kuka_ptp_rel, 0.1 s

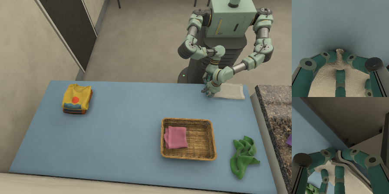R joints 97 20 -120 138 -164 107 165, 413 -108 811, 50 -10 -86, -20 95 -23, 20, tips 0 -18 148, 10 6 147, -23 11 147. L joints 93 -10 -107 59 -104 93 -81, 520 -112 818, -5 0 -100, -50 -87 3, 19, tips 0 12 148, 12 -8 149, -23 -13 146. Torso joints 280. Base. Camera 1140 -461 1835, -49 -10 -87, -9 99 -7

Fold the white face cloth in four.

R: PTP_REL {A1 -0.05, A2 -0.06, A3 -0.03, A4 0.01, A5 -0.06, A6 0.05, A7 0.05}
R: GRIP(3.4)
R: SET_thumb({thumb_x 0.0, thumb_y 1.4, thumb_z 0.2})
R: SET_index({index_x -1.9, index_y -1.1, index_z 0.1})
L: GRIP(9.1)
L: SET_thumb({thumb_x 0.0, thumb_y -2.9, thumb_z -2.2})
L: SET_index({index_x -5.9, index_y 3.7, index_z -4.0})
L: SET_middle({middle_x 6.0, middle_y 3.0, middle_z -2.2})
